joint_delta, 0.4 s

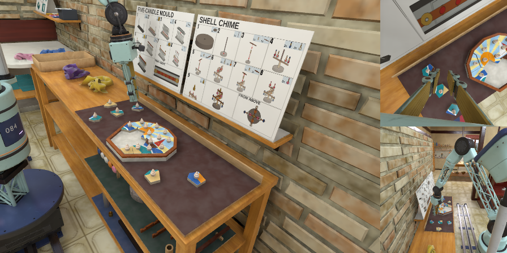R joints -13 28 126 -7 18 15, 663 127 110, 16 -1 -99, 7 -100 2, 28. Torso joints 22. Base. Camera 975 -872 522, -4 88 -48, 99 8 7

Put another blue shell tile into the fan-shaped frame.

R478512496655494101500 B500500500
